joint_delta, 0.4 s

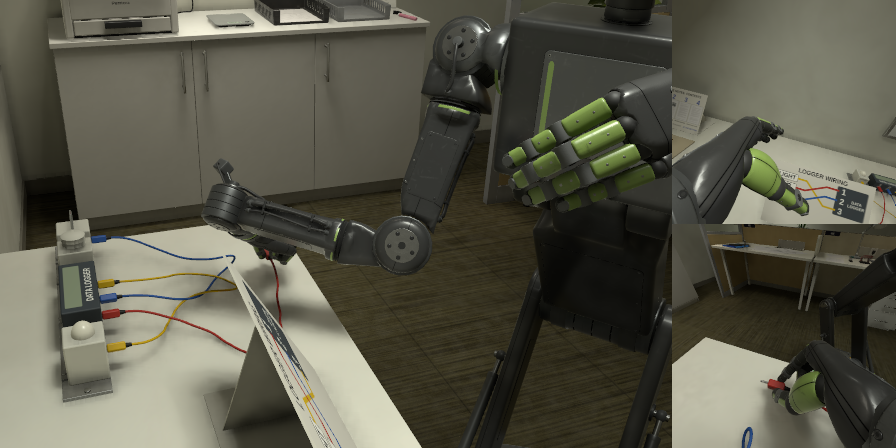R joints 30 -1 68 90 -75 -112 143, 166 -533 42, -29 -43 -86, -81 58 -1, 3, tips 15 33 124, 16 57 126, 7 45 63, -10 43 56, -22 42 51. L joints 64 22 -15 105 62 -89 56, 527 73 492, 4 -76 -64, -98 9 -17, 96, tips 15 12 123, 21 -106 124, 4 -106 125, -13 -107 122, -28 -104 102. Torso joints 445. Base. Camera 1120 249 719, -75 -49 -45, -56 83 2

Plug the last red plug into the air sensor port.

R465503448504531587404497t500509498i501491497m500500500r500500500l501499501 B500500500
